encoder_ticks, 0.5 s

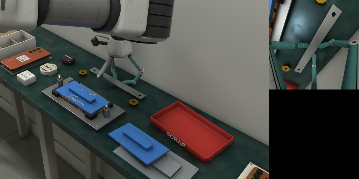R joints 74 14 -104 77 78 -69 66, 608 10 -20, 0 2 -100, 100 3 1, 34, tips 0 -26 167, 19 11 167, -19 11 166. Torso joints 444. Base. Camera -36 -615 623, 62 53 -58, 68 -73 6
2894,2206,868,2928,2935,1268,2794,34,0,-26,167,19,11,167,-19,11,166,444,0,0,2048

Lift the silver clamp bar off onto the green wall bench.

2893,2206,868,2927,2935,1269,2793,41,0,-30,167,22,13,167,-22,13,167,444,0,0,2048
